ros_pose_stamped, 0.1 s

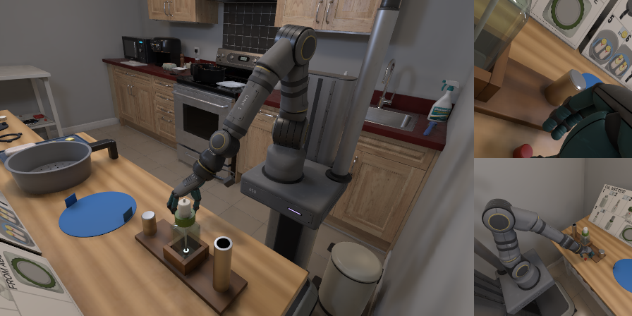R 420 -98 48, 0 0 -100, 86 -51 0, 29, tips 12 19 105, 17 60 105, 4 60 105. Base. Camera 770 317 500, -72 -53 -46, -62 78 7
pose: {position: {x: 0.4203, y: -0.0983, z: 0.0482}, orientation: {x: 0.868, y: 0.496, z: 0.000, w: 0.002}}
gripper: {position: 0.0286}
thumb: {thumb_x: 0.0122, thumb_y: 0.0187, thumb_z: 0.1046}
index: {index_x: 0.0173, index_y: 0.0596, index_z: 0.1053}
middle: {middle_x: 0.0035, middle_y: 0.0603, middle_z: 0.1055}
base: {forward: 0.0000, left: 0.0000, turn_left: 0.000}

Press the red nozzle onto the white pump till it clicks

pose: {position: {x: 0.4195, y: -0.0981, z: 0.0240}, orientation: {x: 0.868, y: 0.497, z: -0.001, w: 0.000}}
gripper: {position: 0.0289}
thumb: {thumb_x: 0.0124, thumb_y: 0.0185, thumb_z: 0.1046}
index: {index_x: 0.0173, index_y: 0.0598, index_z: 0.1053}
middle: {middle_x: 0.0036, middle_y: 0.0605, middle_z: 0.1055}
base: {forward: 0.0001, left: 0.0000, turn_left: 0.000}
